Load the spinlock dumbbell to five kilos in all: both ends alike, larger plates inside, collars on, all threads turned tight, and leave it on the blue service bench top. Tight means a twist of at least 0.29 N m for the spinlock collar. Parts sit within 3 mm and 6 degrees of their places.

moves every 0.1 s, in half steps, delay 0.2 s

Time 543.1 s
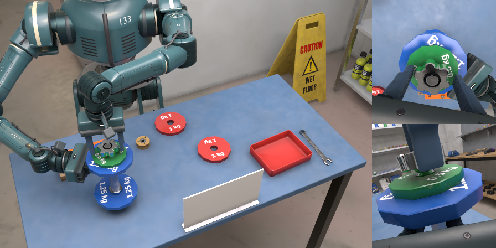C544 R455724440600500490490500400027e344721494 L450708440500600500407500463067e500663495

L500500500500390500500
L500500500500390500500
L498500501499388498500
L500500500499388498500
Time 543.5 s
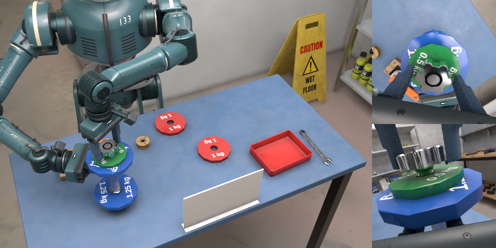C544 R455724440600500490490500400027e344721494 L450708440500600501455501411067e500662495

L500500500500390500500
L502500499500414500500
L502500499500456500500
hold
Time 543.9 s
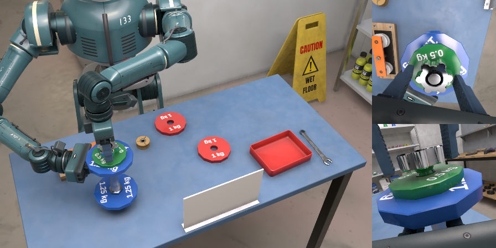C544 R454724440600500490490500400027e344721494 L450708440500600501542501409067e500661496

hold
L500500500500502500464
hold
hold
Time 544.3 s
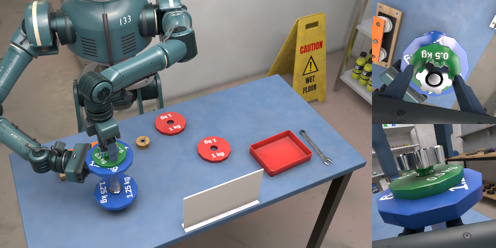C544 R454724440600500490490500400027e344721494 L450708440500600501552501415067e500661496

hold
hold
hold
L498500501500524500500
L498500501500568500500
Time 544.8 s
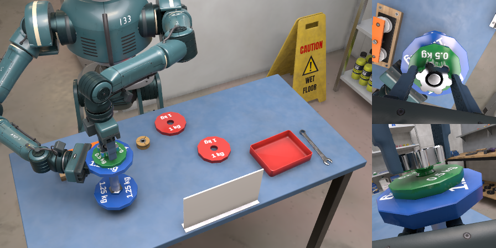C544 R454724440600500490490500400027e344721494 L450708440500600501552501414057e500661496

L500500500500600500500
L500500500501610502500
L500500500501612502500
L500500500501612502500
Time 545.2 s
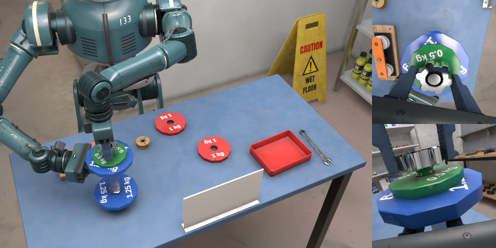C544 R454724439599500490490500401027e344721494 L450709440501600501502501400057e500662495

L500500500501610502500
L500500500501610502500
L500500500501612502500
L499500498501612502500
